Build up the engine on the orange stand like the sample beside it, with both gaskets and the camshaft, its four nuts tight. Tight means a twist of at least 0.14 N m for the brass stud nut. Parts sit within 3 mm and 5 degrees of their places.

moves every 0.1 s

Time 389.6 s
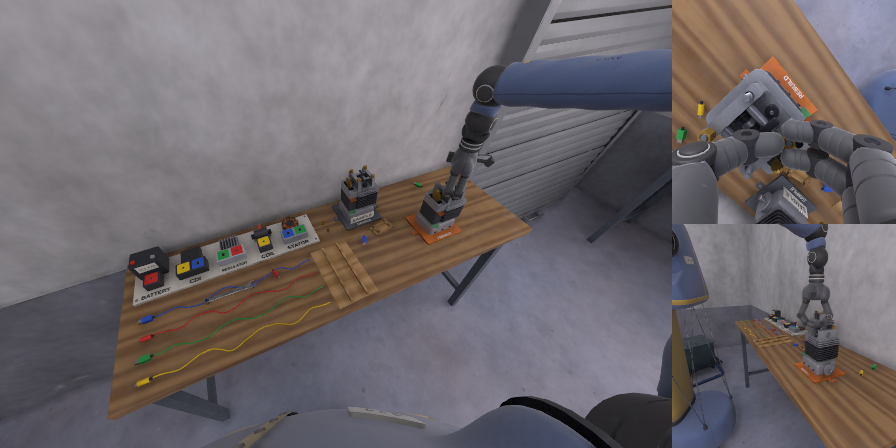C548 R602647420500600500457500410000t500489658i515507660m485508659e657526332 E496547

R500498498500548500500
R499498497500549500500e502509500
R499498497500548499500
R499498497500547499500
R498498497501547500500
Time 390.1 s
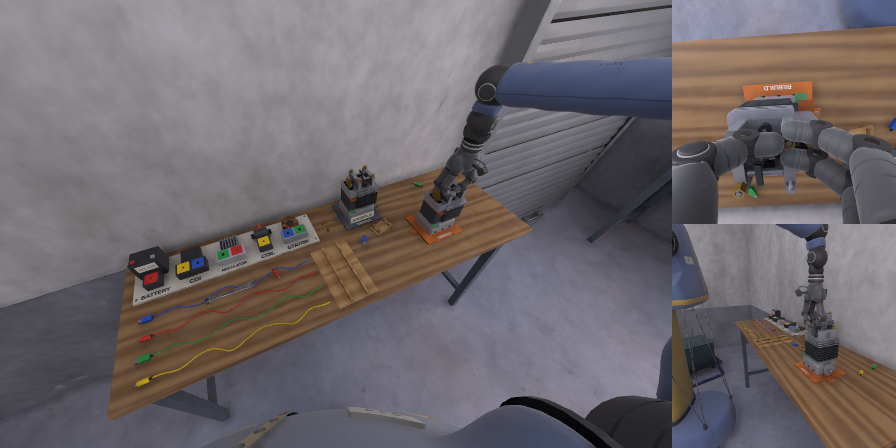C548 R603647419500600500402500479000t500488658i515507659m485507659e659531331 E496547

R498498497501546500500e502509500
R498498498500547500500
R497498498500547500500
R497498498500546500500e500507501
R497498498500546500500
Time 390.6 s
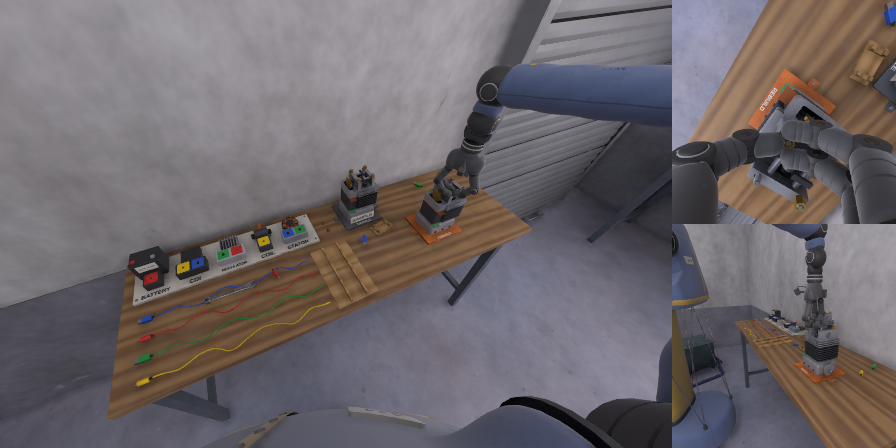C548 R602647418500600501417500556000t500488658i515507659m485507659e660535330 E496547

R496498498500546500500
R496498499500546500500e500509502
R496498499500547500500e499505502
R496498500500547499500
R496499500500546499500
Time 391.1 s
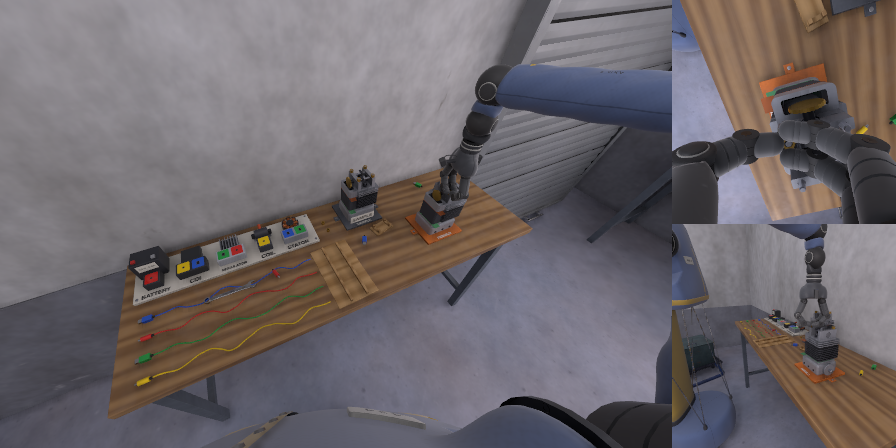C548 R602647418500600500501500600000t500488658i515504658m485507659e661539330 E496547

R497499501500546500500e499506502
R497499500500542500500e498496502
R497499500500536500500e495484503
R498500500500522500500e495486503
hold
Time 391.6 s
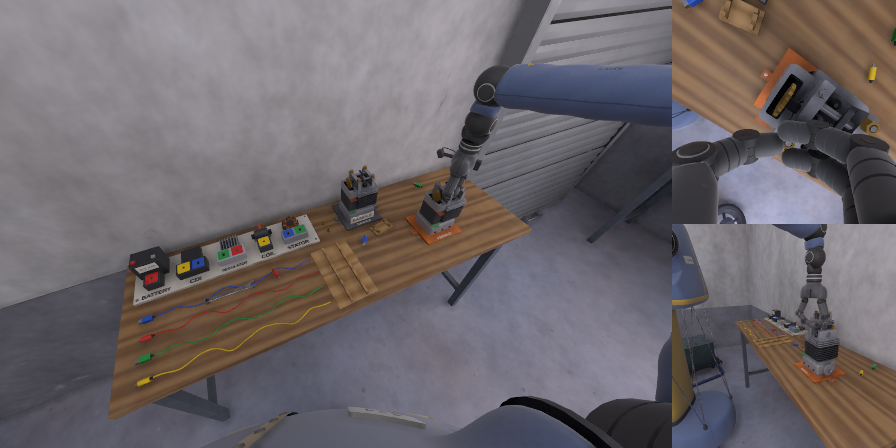C548 R601647418500600500558500581000t500489658i515503657m485509659e660535331 E496547

R499500500500501500500
hold
Rt500504498i500501501m500496499
R499499500t500502499i500504502m500499499
Rt500495500i500511503m500506500
R499499500t500490501i500515503m500512501e497496502
R499498499t500489501i500516503m500512501e497494502
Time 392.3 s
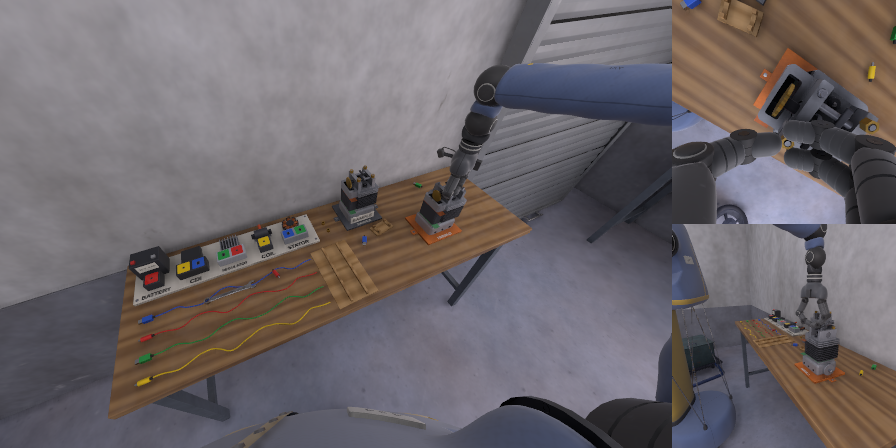C548 R601647418500600500559500581005t500484658i515511659m485513659e659534331 E496547

Ri500511501m500510501e497494502
R499496498m500504500e497491501
R499491499t500499500
R499486499
R501486495500497500500
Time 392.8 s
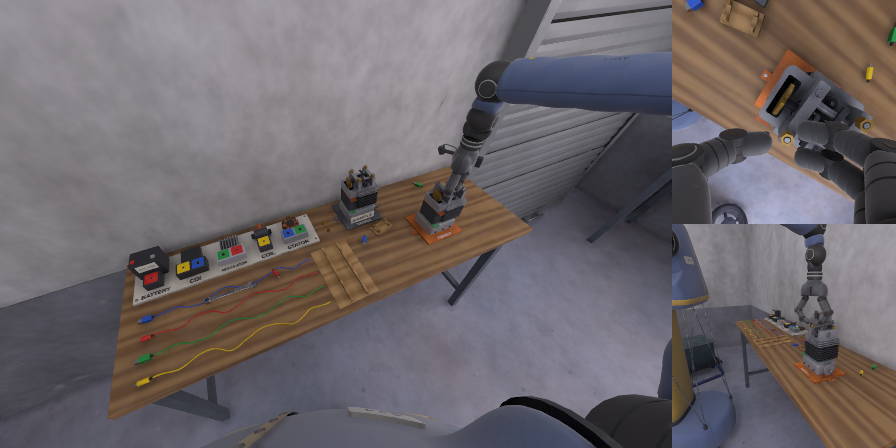C548 R601644418500600500558500581023t500477659i515522660m485522660e659529331 E496547

R502490490500494500500
R504491481500488500500
R505491472500482500500
R501493466500478500500e516496480
R495497464500476500500
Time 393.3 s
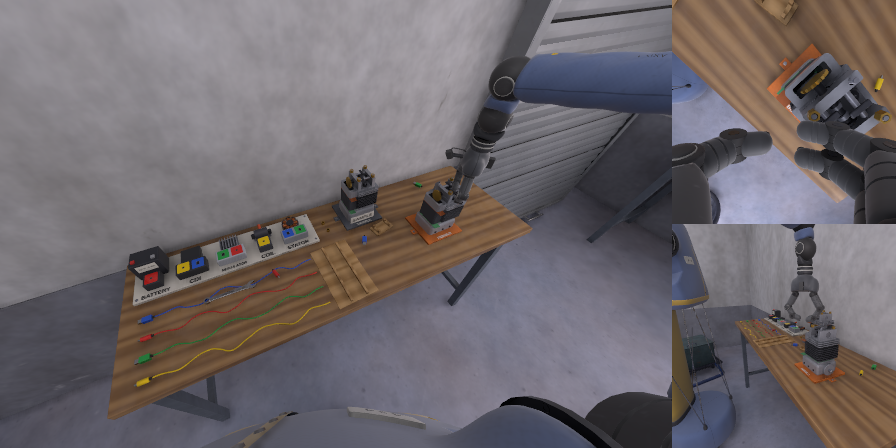C548 R603640407500600501534499594023t500477659i515522660m485522660e666527322 E496547

R488501466499475500500
R480506469499474500500
R472510473499473500500
R467513477499472500500e493502510
R461516481500469500500e486499517
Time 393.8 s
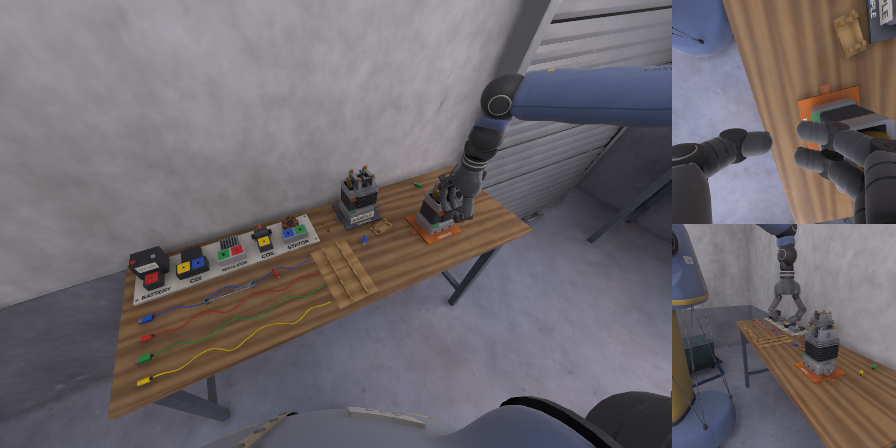C548 R591645391500600501484499599023t500477659i515522660m485522660e667528321 E496547

R456518484500467500500e482506523
R452521487499464500500e479513528
R449524491499462501500e473511532
R446525496500461501500e465508536
R446524500500461501500e463509536
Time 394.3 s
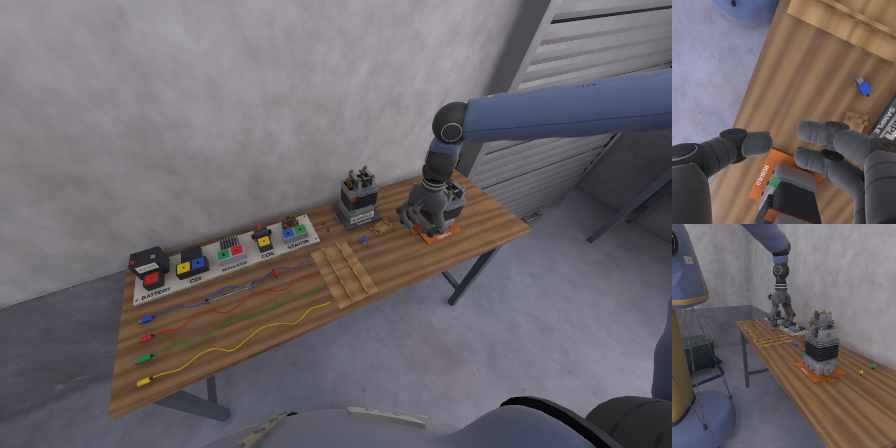C548 R565658386501600500424500565023t500477659i515522660m485522660e652531338 E496547

R446524503500461501500e458508536
R447524506500460501500
R448524508500460500500
R447524511501460501500e452511531
R448524514501460501500e449510529
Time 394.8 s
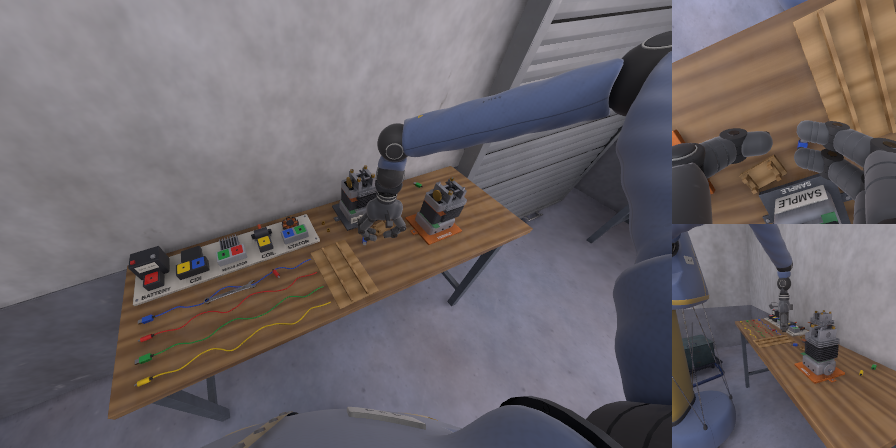C548 R536672390501600500400501493023t500477659i515522660m485522660e625535358 E496547

R449523517500460501500e446511527
R450522521500461501500e445511524
R451521525501460501500e444510521
R455519528501461501500e447507517
R459517530501463501500e447507514
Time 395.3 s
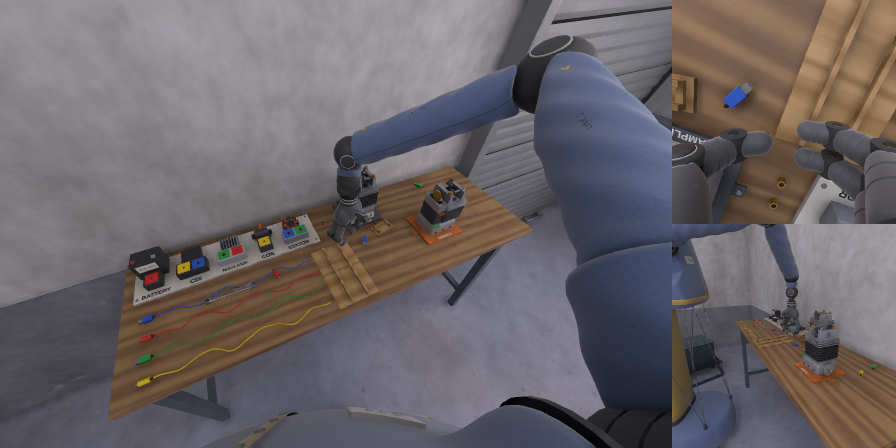C548 R511684400501600499428500431023t500477659i515522660m485522660e594539371 E496547

R465514531501466500500e451507511
R470511532501469501500e456506508
R478507529501475501500e470509505
R484504524502480500500e479510503
R491504516501487500500
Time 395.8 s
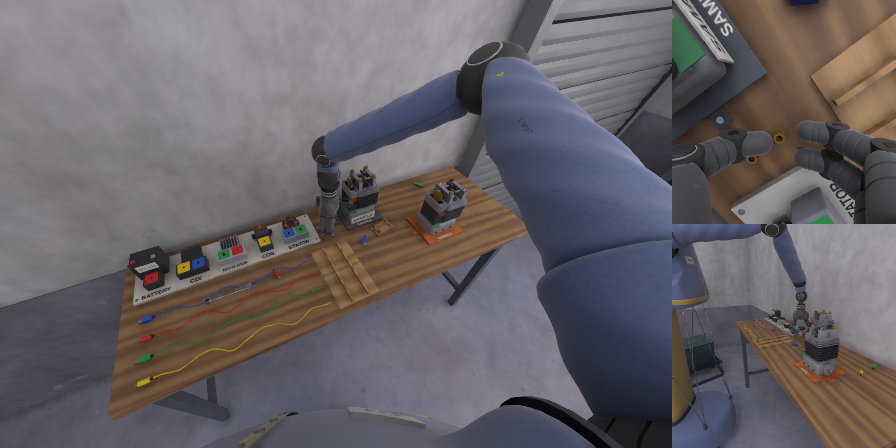C548 R494691418500600500481500402023t500477659i515522660m485522660e573542375 E496547

R495504508501494500500
R499502503501498500500
hold
hold
hold
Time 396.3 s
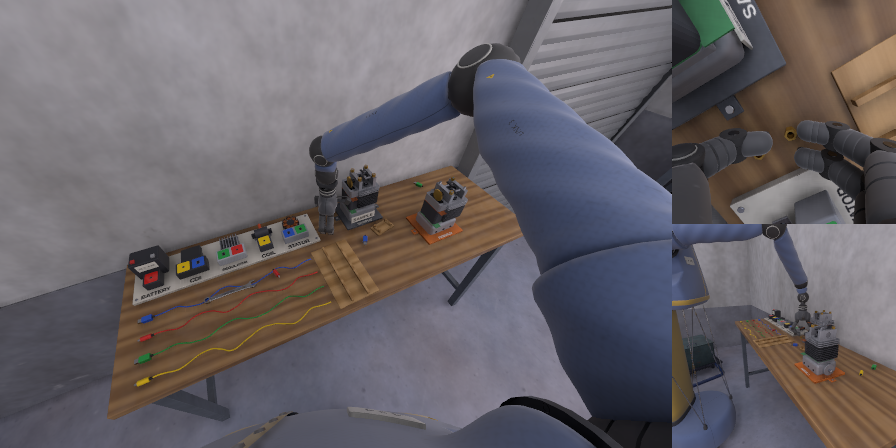C548 R493692421501600500487500401023t500477659i515522660m485522660e570543375 E496547

R499500498
R498502497
R499504496500501501500
R499504496
R500504497
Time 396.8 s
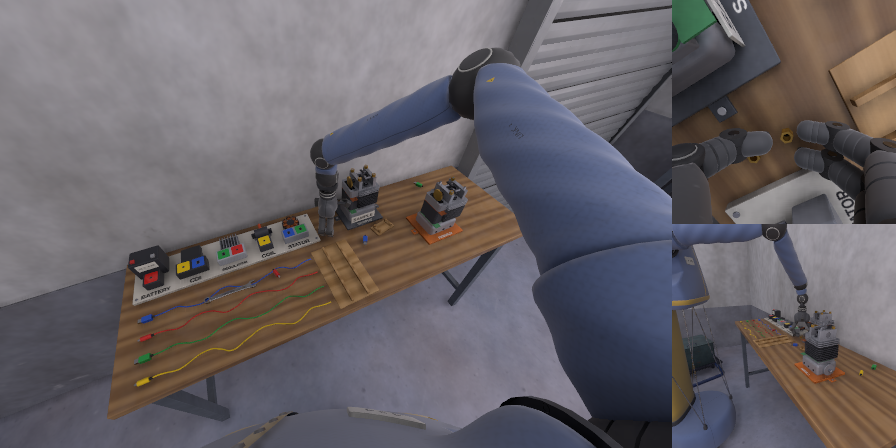C548 R493695420499600500486500401023t500477659i515522660m485522660e571544375 E496547

R499504499
R499504499
R499504499
R500504499
R500505499
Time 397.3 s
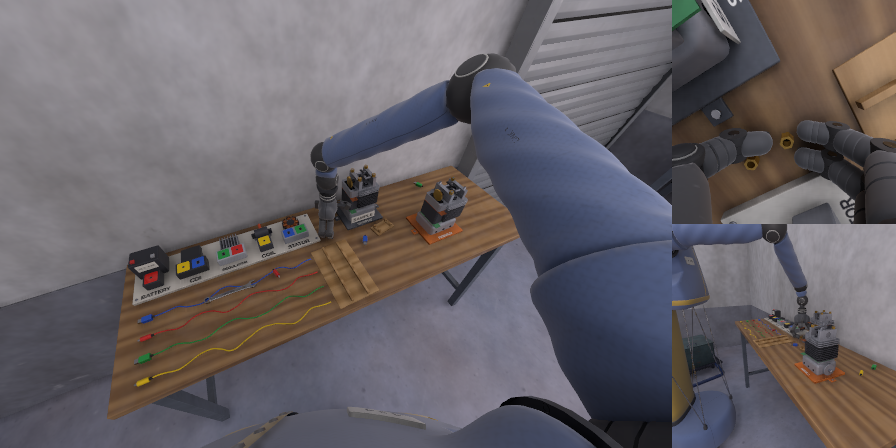C548 R493697420500600500486500401023t500477659i515522660m485522660e570546375 E496547

R499504499e501512502
R499498499e498504500
Re496500500
hold
hold
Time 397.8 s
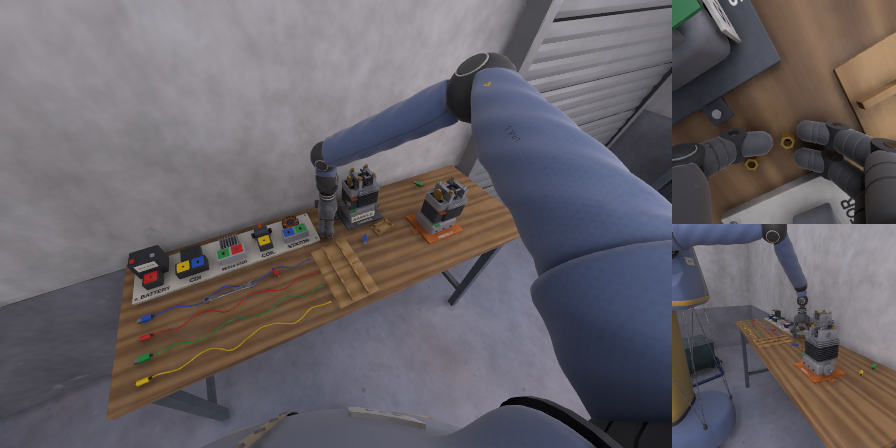C548 R493697420500600500486500401023t500477659i515522660m485522660e570546375 E496547

hold
hold
Rt500506500i500495500m500495500
hold
Ri500495500m500495500
Rt500503500i500495500m500495500
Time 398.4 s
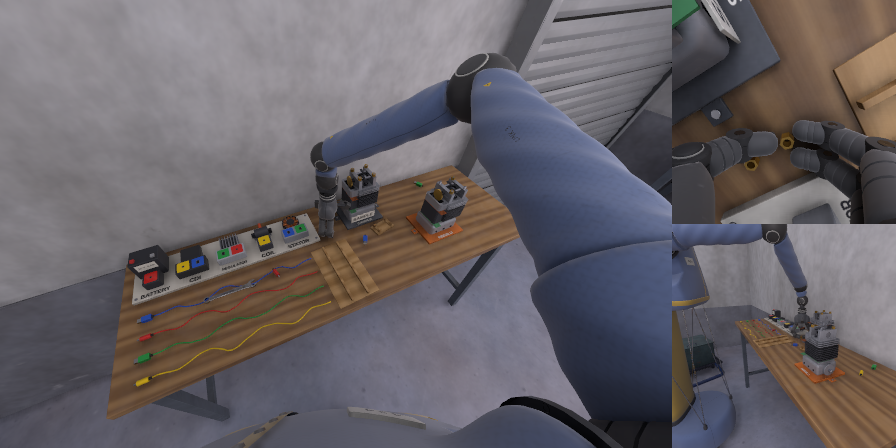C548 R493697420500600500486500401012t500482659i515517660m485517660e570546375 E496547

Rt500502500i500495500m500495500
Rt500503500i500495500m500495500
Rt500503500i500495500m500495500
Rt500504500i500495500m500495500
Rt500504500i500495500m500495500
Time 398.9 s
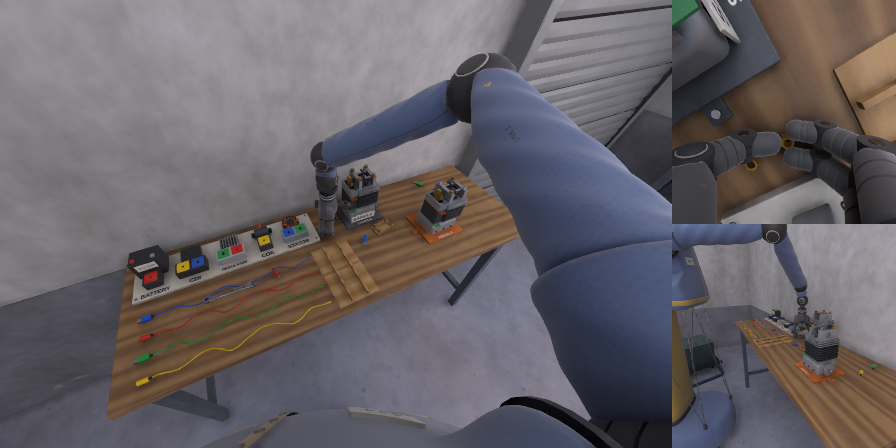C548 R493697420500600500486500401001t500486659i515510660m485510660e570546375 E496547

Rt500501500i500496500m500496500
Rt500500499i500499499m500500499
Rt500502498i500499498m500499498
hold
Rt500504498i500497498m500497499
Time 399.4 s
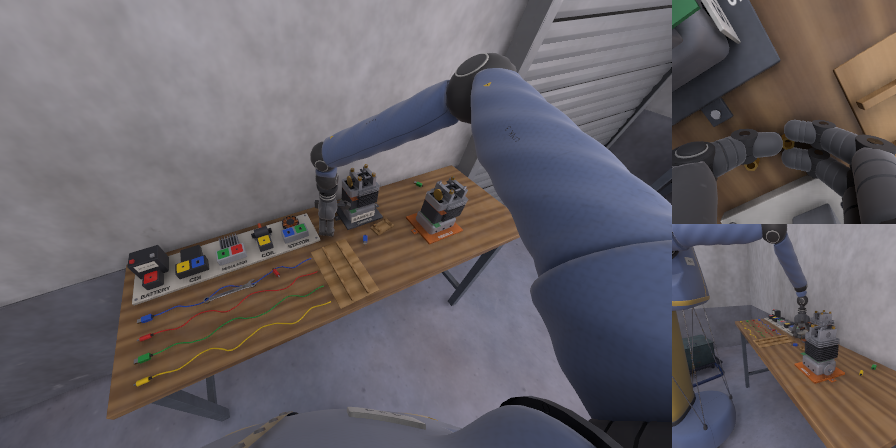C548 R493697420500600500486500401000t500487658i515509660m485509659e570546375 E496547

Ri500497499
hold
hold
R500493499
R500488498500498500500
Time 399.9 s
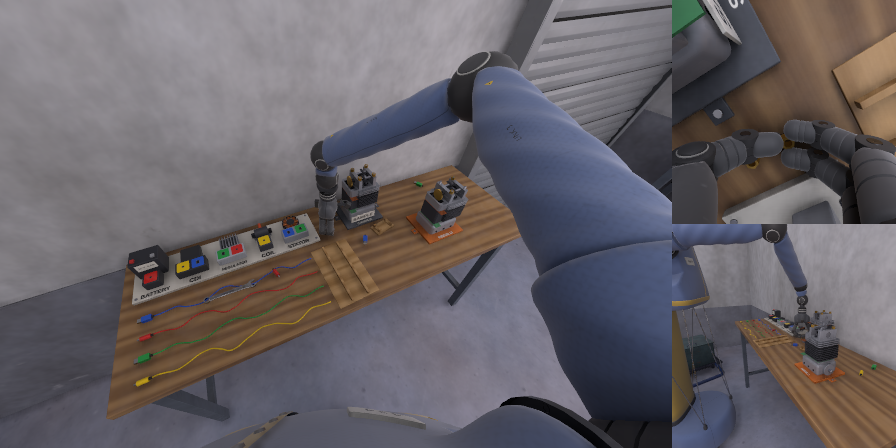C548 R493696420500600500486500401000t500488658i515509660m485508660e571545375 E496547

R503487493500496500500
R508488487500493500500
R516484483500487500500e523493497
R524479479500482500500e532491495
R533475479500479500500
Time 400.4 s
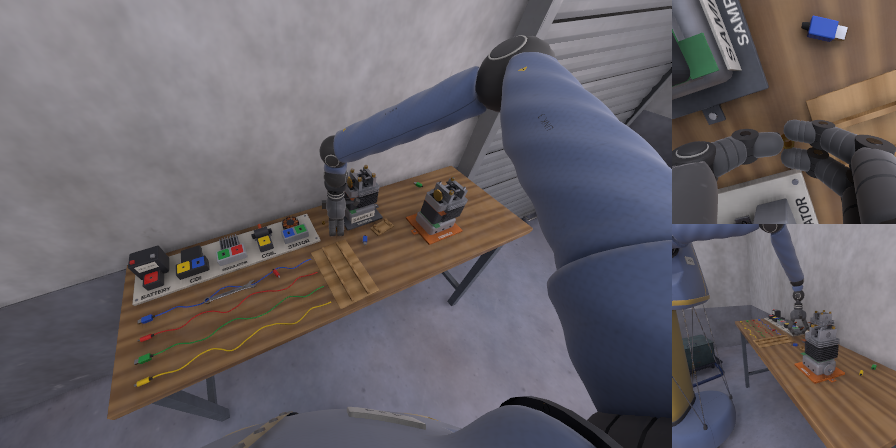C548 R500689413499600501506501400000t500488658i515509660m485508660e582540373 E496547

R539472481499475500500e542481489
R545470485499473499500e549485486
R549471487499472499500e545480484
R550471490499472500500e542472481
R550471493499472500500e539471479
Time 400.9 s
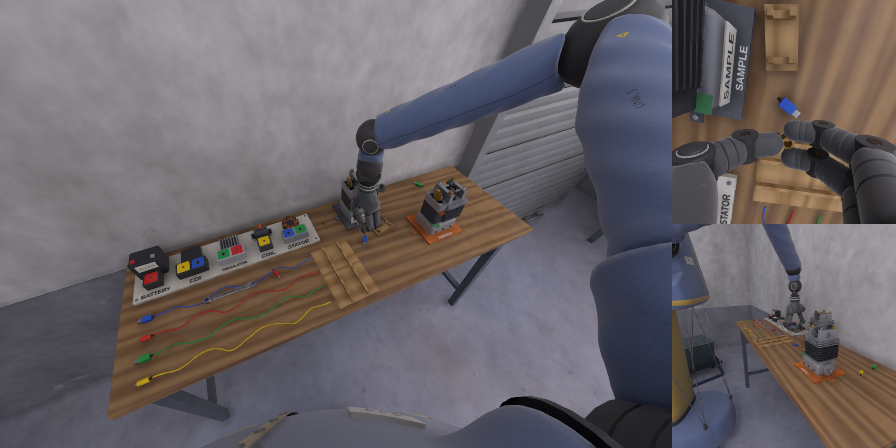C548 R528672405499600501558501419000t500488658i515509660m485508660e607526365 E496547

R551471495499472499500e536471478
R551472496499472499500e536477477
R551472499499472499500e549497474
R552473501499471500500e557518472
R553474503499472500500e552515471
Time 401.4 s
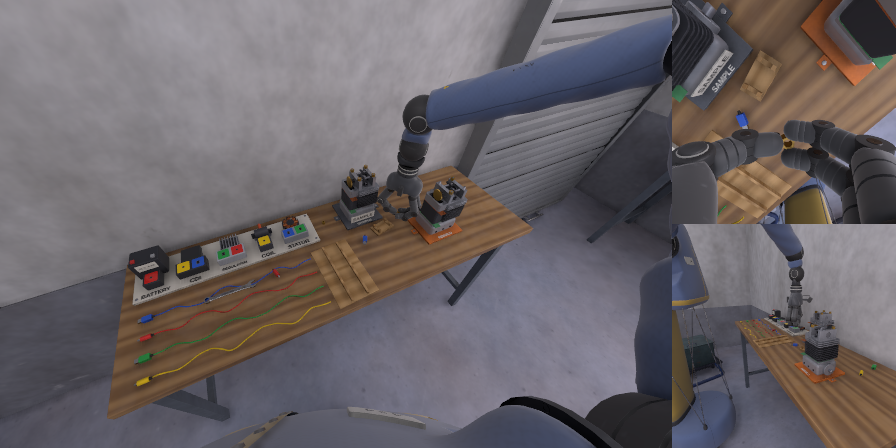C548 R557657404499600500592501461000t500488658i515509660m485508660e633519350 E496547

R553474505500472499500e543509472
R550474507500472499500e535505474
R550475509500472499500
R549475513500472499500
R547477516500473499500
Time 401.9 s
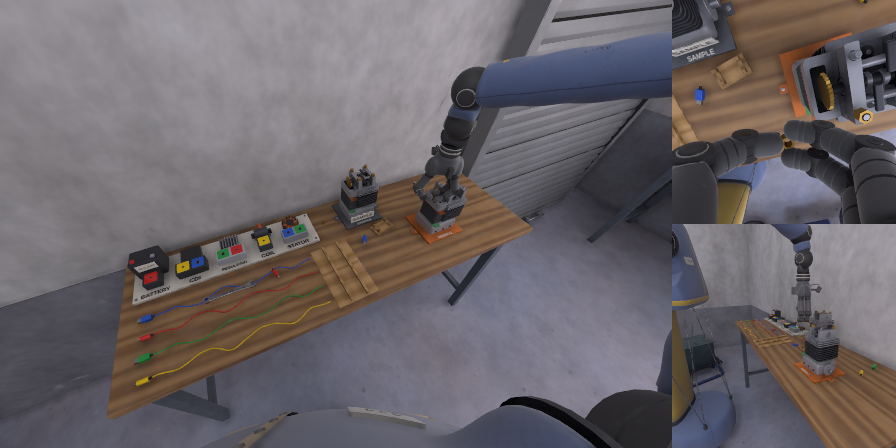C548 R585644410500600500599500514000t500488658i515509660m485508660e651518335 E496547

R540482519500477499500
R531486521500480499500e498492499
R520491524500482499500e490492507
R510495525500485499500
R502498520500490499500
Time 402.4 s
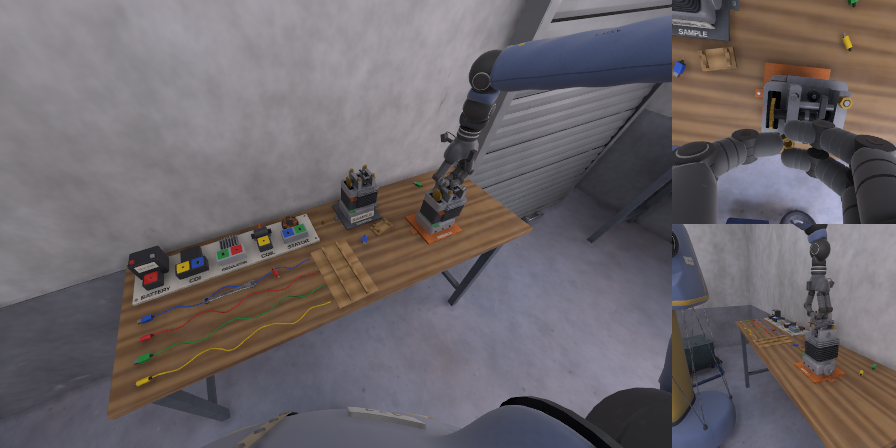C548 R598639423500600499589500546000t500488658i515509660m485508660e650514334 E496547

R498500514501493499500
R498500507
hold
R499498498
hold
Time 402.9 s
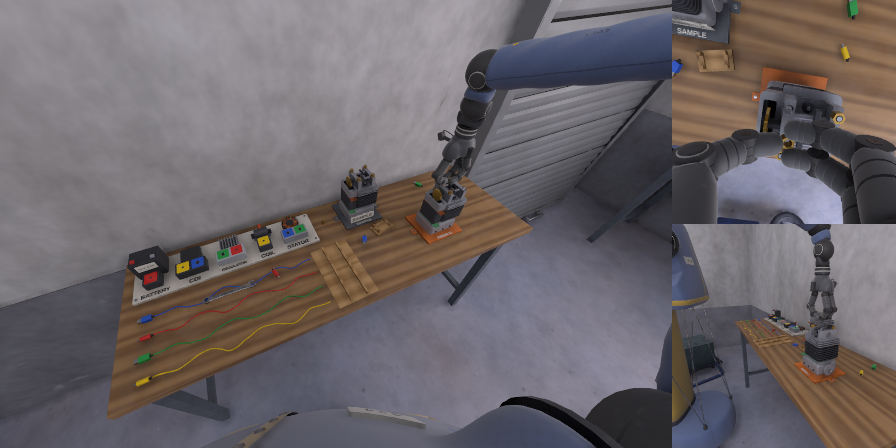C548 R598640426501600500587499550000t500488658i515509660m485508660e648514337 E496547

hold
hold
R498499500
R498500502
R497500503
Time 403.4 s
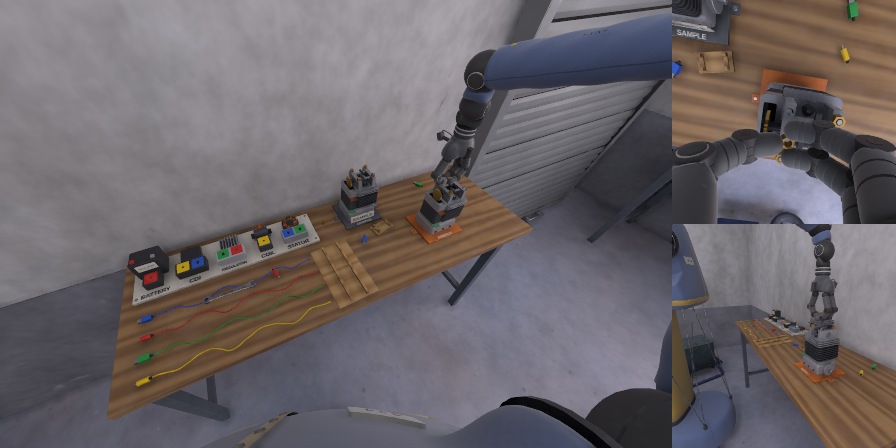C548 R597640427501600500587499550000t500488658i515509660m485508660e647514337 E496547

R496500503
R496500503
R496500503
R496500503
R497501503
